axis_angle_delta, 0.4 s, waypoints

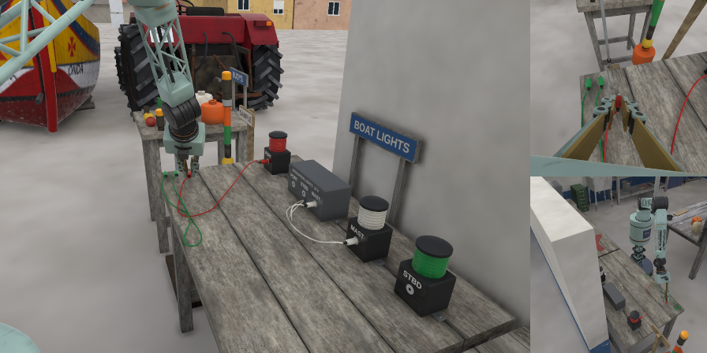R 972 -458 58, 57 -14 -81, -34 -94 -8, 14. Camera -251 -225 599, 83 -36 -42, -39 -92 3

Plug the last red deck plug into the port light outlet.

position: -5.9 -5.2 3.9; rotation: 0.33 -0.21 -0.92 18.2; gripper: 0.0
